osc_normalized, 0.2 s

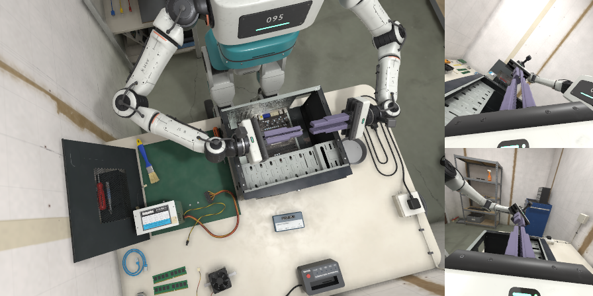R 443 10 1039, -1 99 -14, 100 1 0, 5. L 443 71 1036, 1 -99 14, -69 9 71, 12. Base. Camera 609 -259 1802, -22 5 -97, 24 97 -1

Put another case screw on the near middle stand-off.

[0.000, 0.000, 0.000, 0.000, 0.000, 0.000, 0.93, 0.001, -0.046, -0.002, 0.003, -0.579, 0.085, 0.81, 0.000, 0.000, 0.000]
